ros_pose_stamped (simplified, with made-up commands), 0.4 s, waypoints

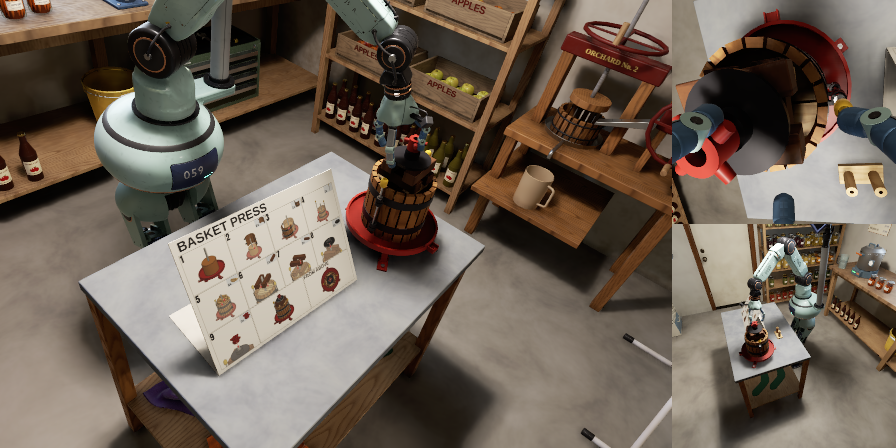R 514 280 1045, 16 19 -97, -62 -74 -24, 89, tips 0 -56 147, 44 25 147, -44 25 147. Base. Camera 960 -598 1634, -41 63 -66, 75 65 15
pose: {position: {x: 0.5144, y: 0.2799, z: 1.0453}, orientation: {x: -0.933, y: 0.338, z: -0.041, w: 0.115}}
gripper: {position: 0.0889}
thumb: {thumb_x: 0.0000, thumb_y: -0.0560, thumb_z: 0.1467}
index: {index_x: 0.0439, index_y: 0.0251, index_z: 0.1465}
middle: {middle_x: -0.0441, middle_y: 0.0253, middle_z: 0.1468}
base: {forward: 0.0000, left: 0.0000, turn_left: 0.000}

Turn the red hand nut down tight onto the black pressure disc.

pose: {position: {x: 0.4789, y: 0.2809, z: 1.0440}, orientation: {x: -0.933, y: 0.340, z: -0.041, w: 0.114}}
gripper: {position: 0.0847}
thumb: {thumb_x: 0.0000, thumb_y: -0.0498, thumb_z: 0.1470}
index: {index_x: 0.0446, index_y: 0.0259, index_z: 0.1462}
middle: {middle_x: -0.0448, middle_y: 0.0259, middle_z: 0.1466}
base: {forward: 0.0001, left: -0.0001, turn_left: -0.001}
